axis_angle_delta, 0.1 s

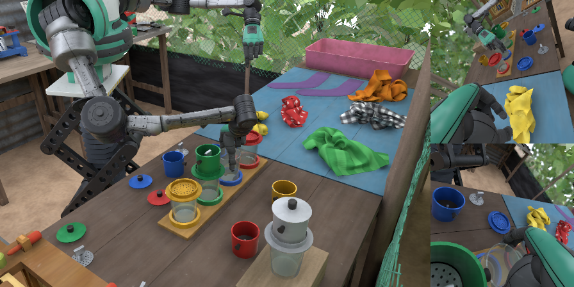R 450 -264 85, -1 0 -100, -23 97 0, 73, tips 15 2 125, 24 90 125, 6 90 126, -10 43 56, -22 42 51. L 507 196 221, 0 0 -100, 0 100 0, 5, tips 15 -32 124, 15 -61 125, 6 -44 74, -10 -40 66, -21 -39 60. Base. Camera 470 -1146 649, -6 86 -51, 100 6 -1

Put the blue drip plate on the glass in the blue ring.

right position: 0.0 0.0 0.0; gripper: 8.2; thumb: 0.0 -0.4 0.0; index: 0.0 0.5 0.0; middle: 0.0 0.6 0.0; ring: 0.0 -0.1 0.5; little: 0.1 -0.2 0.4
left position: 0.0 0.0 0.0; gripper: 0.5; thumb: 0.0 0.0 0.0; index: 0.0 -0.1 0.0; middle: 0.0 0.0 0.0; ring: 0.0 0.0 0.0; little: 0.0 0.0 0.0
base: 0.0 0.0 0.0
